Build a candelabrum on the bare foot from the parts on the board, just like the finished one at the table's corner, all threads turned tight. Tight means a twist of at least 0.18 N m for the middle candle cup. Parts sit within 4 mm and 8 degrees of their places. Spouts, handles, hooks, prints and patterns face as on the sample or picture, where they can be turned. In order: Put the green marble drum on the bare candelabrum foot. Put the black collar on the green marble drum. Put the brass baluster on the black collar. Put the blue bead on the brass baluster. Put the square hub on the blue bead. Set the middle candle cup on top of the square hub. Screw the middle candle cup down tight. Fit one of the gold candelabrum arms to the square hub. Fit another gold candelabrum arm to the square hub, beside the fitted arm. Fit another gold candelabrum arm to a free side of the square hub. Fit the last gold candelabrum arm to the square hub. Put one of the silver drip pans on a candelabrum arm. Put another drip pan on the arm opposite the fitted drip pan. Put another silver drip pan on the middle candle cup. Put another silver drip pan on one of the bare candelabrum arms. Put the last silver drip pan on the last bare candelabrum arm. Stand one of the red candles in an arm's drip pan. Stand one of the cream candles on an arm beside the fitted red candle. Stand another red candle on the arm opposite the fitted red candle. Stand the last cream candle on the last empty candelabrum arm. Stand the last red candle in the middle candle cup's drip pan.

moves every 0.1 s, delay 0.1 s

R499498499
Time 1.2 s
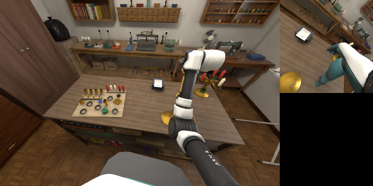C546 R570592370500600500522500598096t515488623i521606624m504606625r487607622l472604602e542599297 E512546

hold
Ri501500500r500489501l500498501
Ri502500500m501500500r500458494l502476507
Ri502500500m502500500r502437467l506446496
Rm502500500r503450448l507439468
Rl505462455
Rl501489465
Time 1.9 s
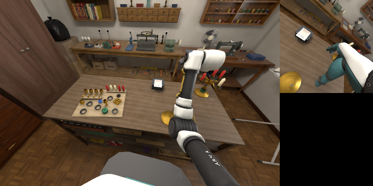C546 R570592370500600500522500598096t515488623i523606624m506606625r490540580l478541586e542599297 E512546

Rl500500486
R498499499t500501500i500499500m500499500r500501495l500501494
R493505505500495500500t500512501i500485501m500488500
R486515515500487500500
R478527525500478500500t500514501i501487500m500488500r500500499
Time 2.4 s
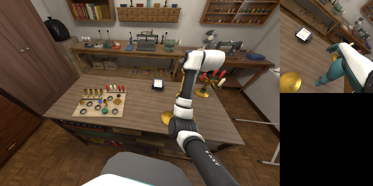C546 R569594371500600500518500598088t515495624i523596626m506599625r490541567l478539560e541600297 E512546

R473535532500471500500t500510500i501496500m500490500
R470538535501468500500t500506500i500496500m500495500
R470538535501469500500t500503500m500495500
R474532530501473500500t500509500i500494500m500497500r500500499l500500499
R479525523501478500500t500502500i500499500m500499500r500500499
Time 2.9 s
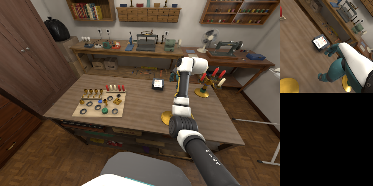C546 R556612387500600499469501595065t515507624i524586625m506587625r490540566l478539560e542596299 E512546

R487514514502487500500t500499500m500499500r499500500
R493505505501494500500i500502500r500500501
hold
hold
hold
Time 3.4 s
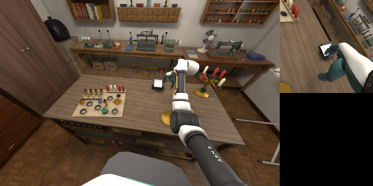C546 R552618392500600500454500589063t515508624i524586625m506586625r490540566l478539559e543593300 E512546

R499499500
hold
E490500
E467500
E433500
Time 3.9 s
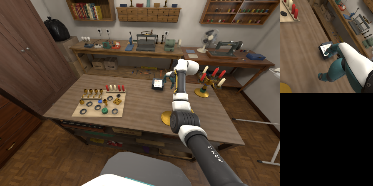C546 R549618393500600500452500588064t515508624i524586625m506586625r490540566l478539559e542593301 E512546

E399500
E374500
E364500
E372500
E396500
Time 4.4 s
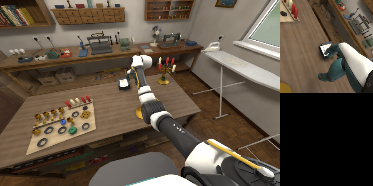C546 R458618397500600500414500550064t515508624i524586625m506586625r490540566l478539559e500593315 E480546

E432500
hold
hold
hold
hold
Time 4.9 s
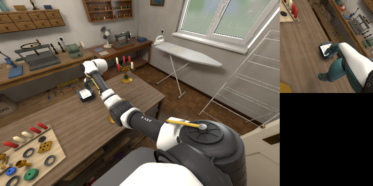C546 R411618379500600500403500522064t515508624i524586625m506586625r490540566l478539559e476593312 E463546

hold
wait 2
B500503501
B501509503
B503518505
B504527507
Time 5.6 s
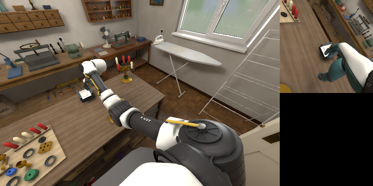C546 R410618378500600500402500522064t515508624i524586625m506586625r490540566l478539559e474593311 E463546

B505535509
B505542511
B506549513
B507555515
B508560516
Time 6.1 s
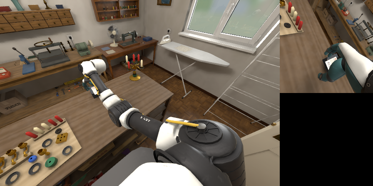C546 R410618378500600500402500522064t515508624i524586625m506586625r490540566l478539559e475593312 E463546

B508565517
B508569518
B508572520
B509573520
B509574520
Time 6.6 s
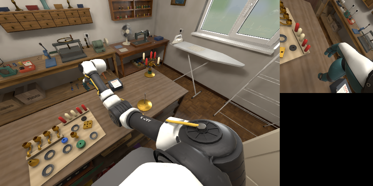C546 R411618378500600500402500522064t515508624i524586625m506586625r490540566l478539559e476593312 E463546

B509574520
B509573520
B509572519
B508568518
B508564517
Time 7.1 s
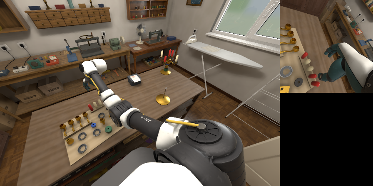C546 R411618378500600500402500522064t515508624i524586625m506586625r490540566l478539559e477593313 E463546

B507560516
B507554514
B506547513
B505541511
B504533509
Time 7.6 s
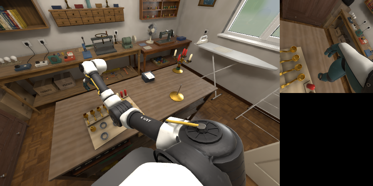C546 R412618379501600500402500522064t515508624i524586625m506586625r490540566l478539559e477593313 E463546

B503526507
B502517505
B501510503
hold
hold
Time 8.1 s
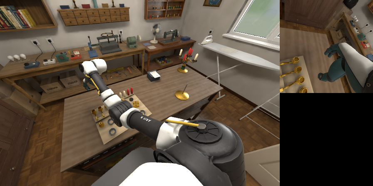C546 R411618379500600500402500522064t515508624i524586625m506586625r490540566l478539559e477593313 E463546

hold
hold
hold
hold
hold
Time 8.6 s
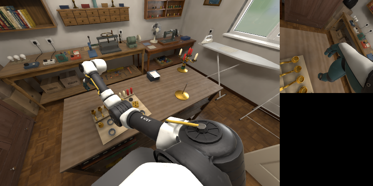C546 R411618378500600500402500522064t515508624i524586625m506586625r490540566l478539559e476593312 E463546

hold
hold
R515505493498507501500t500502500i500499500m500499500
R532511487495514502500t500507500i500497500m500497500r500500498
R549516481492521502500t500504500i500498500m500498500r500500499
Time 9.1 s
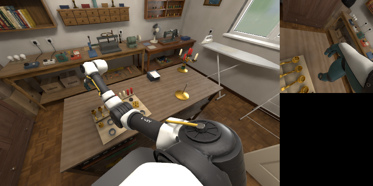C546 R417620376499600497405500531060t515510624i524585625m506585625r490540566l478539559e479600309 E463546

R557513479491525503500t500499500i500499500m501500500
R562513477491527505500i500501500m500501500r500500501
R564513476491528506500m500501500
R564514476492528506500
R563515476492527506500
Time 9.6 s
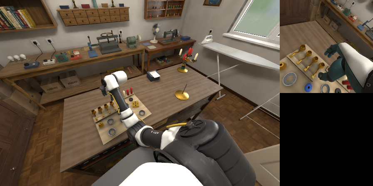C546 R446627366485598486428499569061t515509624i524585625m506585625r490540566l478539559e500623296 E463546

R562519477493527507500
R560524477494526508500
R557530477495524508500
R554534478496523507500
R549539480497521507500
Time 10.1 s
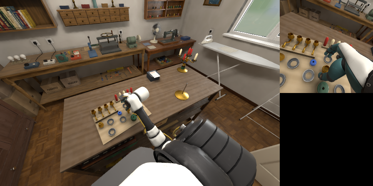C546 R474640355466593488464500593061t515509624i524585625m506585625r490540566l478539559e537633278 E463546

R544541482498519507500
R533536486498515505500
R523528490499511503500
R511516495500506502500
hold
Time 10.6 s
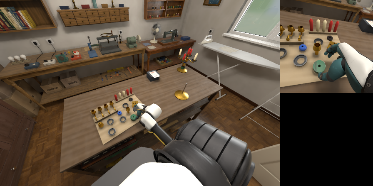C546 R489656349456590494487500599061t515509624i524585625m506585625r490540566l478539559e559629263 E463546

hold
hold
hold
hold
R498498500
hold
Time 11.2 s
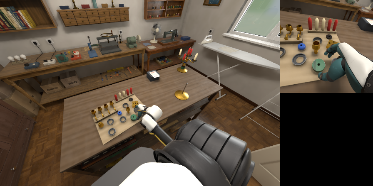C546 R489656349456590495487500599061t515509624i524585625m506585625r490540566l478539559e560629263 E463546

hold
hold
R493510499
R488521498
R485525498499500499500
R488521498
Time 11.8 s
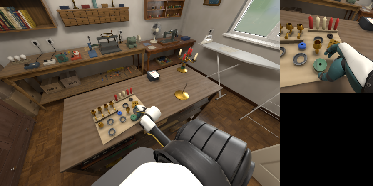C546 R486662349456590494487500599061t515509624i524585625m506585625r490540566l478539559e552631259 E463546

R493511499
hold
R499499500
hold
hold
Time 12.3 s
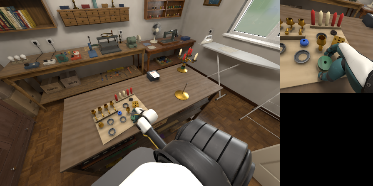C546 R484666348457590494487501599061t515509624i524585625m506585625r490540566l478539559e549632258 E463546

R499499500t500512500i500488500m500488500
hold
Rt500501500i500499500m500499500
Rt501509498i499499499m500498498r500500499
Rt502526494i499490498m500490496r500500497l501501498
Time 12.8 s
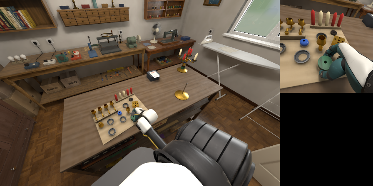C546 R484666349457590494487500599048t515515625i524578626m506578626r490540566l478539559e549632258 E463546

Rt504543485i498478495m499479493l501501497
R499499500t504541485i498478495m499478493r500500497
Rt504542483i498477494m499476492r500500497l501500498
Rt504542484m500477493r500500497l500500498
Rt504539486i498479495m500479494r500500497l500500498
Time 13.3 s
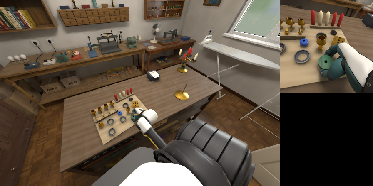C546 R484666349457590494487500599040t515520624i524575625m505576624r490540562l479540556e549632258 E463546

Rt503534489i498483496m500482495r500500497l500500498
Rt502528492i498486497m500486496l500501498
Rt501522494i499489498m500489497r500501497l500501498
Rt501518496i499491499m500490498l500501498
R500493501500501500500t501516497i499492499m500491498
R501483502500502500500t501519497i499491499m500490498r499501499l500501499
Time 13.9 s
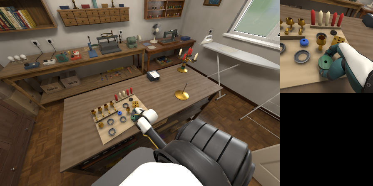C546 R484666349457590494487500599042t515519624i524575625m506576625r491541557l478541552e549632258 E463546

R509476512500509500500t502522495i499489498m500489497
R521477526500519500500t502527493i499487497m500487496r499502499
R532480537500527500500
R537481541500530500500m500486496
R540480541500531500500t502528492
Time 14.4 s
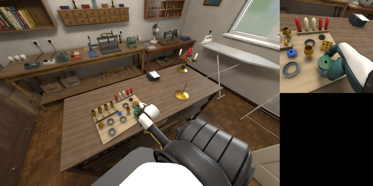C546 R494657360457590506515501599041t515519624i524574625m506575625r490543556l478542551e557630269 E463546

R541479540501531500500
R542477538501531499500
R543477537500530499500
R543477535500528499500t503526493
R545477534500527499500
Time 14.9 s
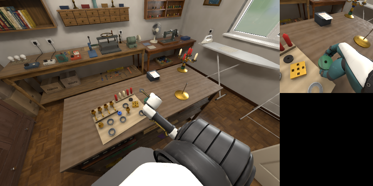C546 R516647380465590527562501578041t515519624i524575625m506576625r490543556l478542551e566622287 E463546

R547477532500527499500t503525494i498488498m500487497
R548477530500526500500
R549478528500525500500t502524494i498489498m500488497
R550479527500524500500t502523495
R551479525500523499500t502522495
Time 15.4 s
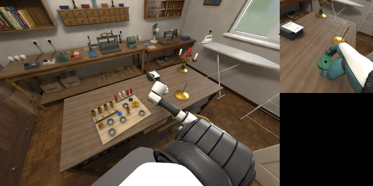C546 R540636396480590539590501544042t515519624i524575625m507576625r490543556l478542551e576607304 E463546

R553480523500523499500i499489498
R554482521500521499500
R555484519500520500500
R556486517500519500500t502524494i498488498
R557487515500518500500
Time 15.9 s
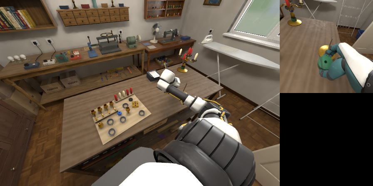C546 R568629407495590543600501508042t515519624i524575625m507576625r490543556l478542551e583591313 E463546

R557490513500517499500
R556492511500515499500
R549495508500513499500
R540497505500510500500
R525498502500506500500
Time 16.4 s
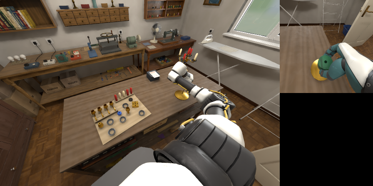C546 R596625414507590543598501482042t515519624i524575625m507576625r490543556l478542551e582586317 E463546

R511498499
hold
hold
R499498498
R499499498500501499500
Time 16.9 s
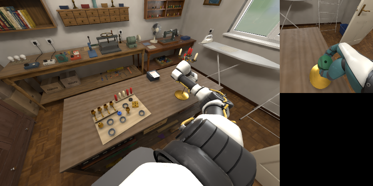C546 R601625414508590542598501478042t515519624i524575625m507576625r490543556l478542551e582586318 E463546

R500502497499501499500
R500505497498500499500
R500506497498500499500
R499506497
R499504497
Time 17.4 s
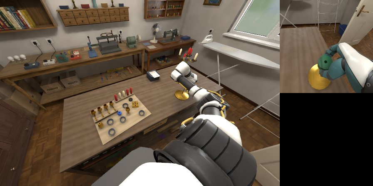C546 R601628414510591540597499478042t515519624i524575625m507576625r490543556l478542551e579589318 E463546

hold
hold
R499497499
hold
hold
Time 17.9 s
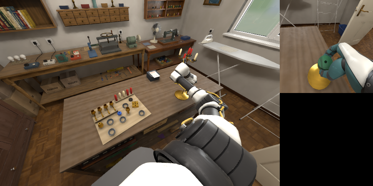C546 R601629413510591540597499477042t515519624i524575625m507576625r490543556l478542551e579590318 E463546

R499511498
R499525498
R499536498
R499536499
R499537498
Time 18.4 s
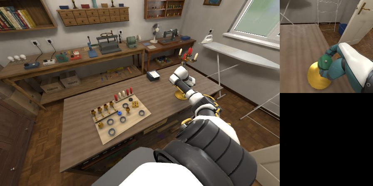C546 R601640413510591540597499478042t515519624i524575625m507576625r490543556l478542551e573597318 E463546

R499536498
R499536498
R499534499
R499526499
R499517498
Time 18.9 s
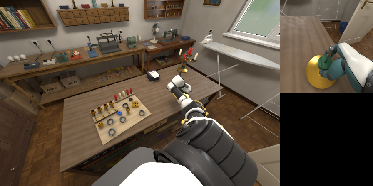C546 R601659413510591540597499477042t515519624i524575625m507576625r490543556l478542551e562604320 E463546

R500507498
hold
hold
Rt501519496i499491498m500490497
R499498498t500506499i500497499m500497499
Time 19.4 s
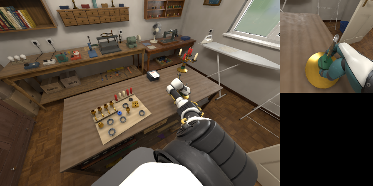C546 R601662414510591540597499478042t515519624i524575625m507576625r490543556l478542551e560605320 E463546

Rt500499500i500501500m500501500
R499497497t500497500i500503500m500503500
R499491495t500495500i500505500m500505500
R498484492t499491500i499509500m500509500r500498504l500498504
R498477490i500506500m500505500r500499504l500499503
R497476489t500496500i500503500r500498507l501498505
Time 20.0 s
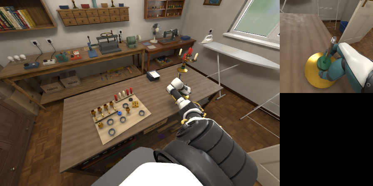C546 R601659412510591540597499477058t515511624i524583625m507584625r490542558l478540553e567604316 E463546

R498483492t501500500r500500504l501500503
R498492496t500501500i500499500r500500503l500500503
Rr500500502l500500502
Rr500500502
Rl501500501
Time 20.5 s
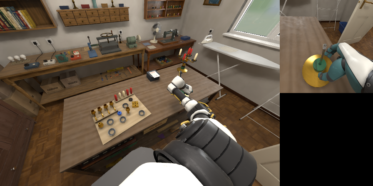C546 R600654410510591540597499477060t515509624i524584625m507584625r490541564l478540558e571602315 E463546

Rr500500501l501500501
R500498498r500499501
R500497497
Rl500499501
hold
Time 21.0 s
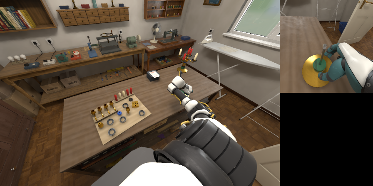C546 R600654409510591540597499478060t515509624i524584625m507584625r490540566l479539559e572602314 E463546

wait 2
Rt500498501i499503501m499495498
Rt500491501i497511501m498479489
Rt500484500i494517500m499466472
Rt500482498i494517497m500467459
Ri494510497m502482467
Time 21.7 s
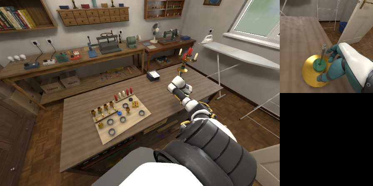C546 R600654409510591540597499477067t515494625i518602625m505549597r490540566l478539560e572602314 E463546

Rt500494498i497504498m501494482
Rm500498493
Rm500500494
hold
hold
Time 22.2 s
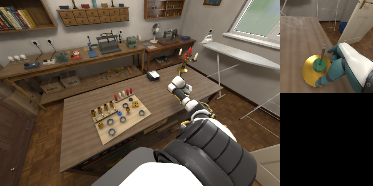C546 R600654409510591540597499477070t515488623i515601625m506544575r490540566l478539560e572602314 E463546

hold
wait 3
R485498497500495500500t500508502i500496501
R468499495500489500500t500516500i500489500
R452501492500484500500t500516498
R445502492501481500500t500512494i500494498
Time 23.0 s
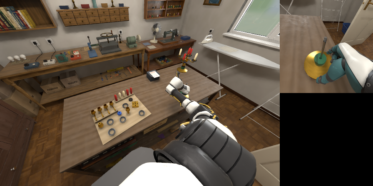C546 R590654408505591541599499490050t515502623i515591626m506544574r490540566l478539560e574604310 E463546

R441503492501479501500t501512487i500491487
R440503492500478501500t501510485i501488482
R440502493500479500500t500505491
R439502493500479500500t499502495i500498493
R439503493500479501500t500505498i500497501m500500499l501501499
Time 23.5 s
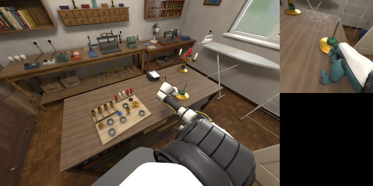C546 R560656405490591541597499526031t516515608i516578608m506544574r490540566l478539560e570613303 E463546

R439503493501478501500t500501499i499500500m501500500l501500500
R440503493501479501500
R440502493501479501500i500502499m500500501
R439502494500479500500
R439502494500478500500
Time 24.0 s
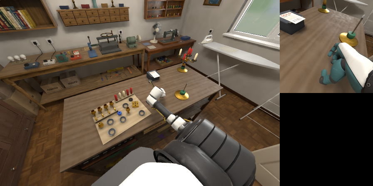C546 R529658401475590535581500559030t516516607i516578608m506544575r490540566l479539560e556623297 E463546

R439503494500478501500
R440503493500479501500
R440502493501479501500
R439502493501479501500
R442502494500479501500
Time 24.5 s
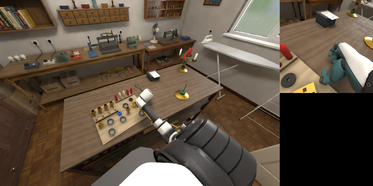C546 R499660398464590524554500584030t516516607i516578608m506544575r490540566l479539560e538629293 E463546

R445502494500481500500
R456501495500485500500
R467501496500489501500
R483499498500493501500
R494499498
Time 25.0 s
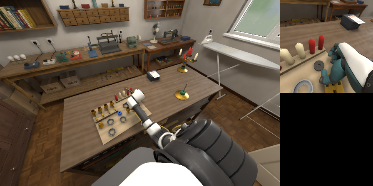C546 R479661396458590514532500595030t516516607i516578608m506544575r490540566l479539560e526630293 E463546

hold
hold
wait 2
R500499500
hold
hold
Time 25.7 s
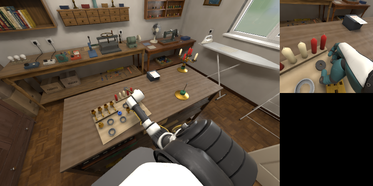C546 R479661396458590514532500595030t516516607i516578608m506544575r490540566l479539560e526630293 E463546

hold
R495510500
R490522502
R488526502
R489520502
R493510501
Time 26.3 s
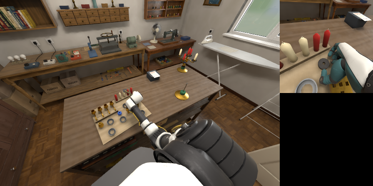C546 R476670397458590514532500595030t516516607i516578608m506544575r490540566l479539560e521629294 E463546

hold
R500499499
hold
hold
Rt500505500i500495500
hold
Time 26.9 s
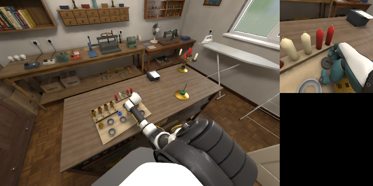C546 R474672398458590514532500595029t516517607i516577608m506544575r490540566l479539560e521629294 E463546

Ri501495500
Rt501503500i501495500
Ri501495500
Rt500500499i500499499m500500499
Rt499502498i500497498m500500498r500500498l500501498
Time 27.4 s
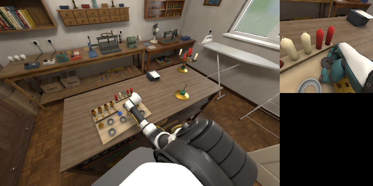C546 R474672398458590514532500595023t517520607i517572608m506544575r490540566l479539560e521629294 E463546

Rt499504498i500496498m500500497r500500497l500500497
Rt500502499i500498499m500500497
Rt500502500i500497500m500500497r500500497l501500497
Rm500500497r500500497
Rm500500497
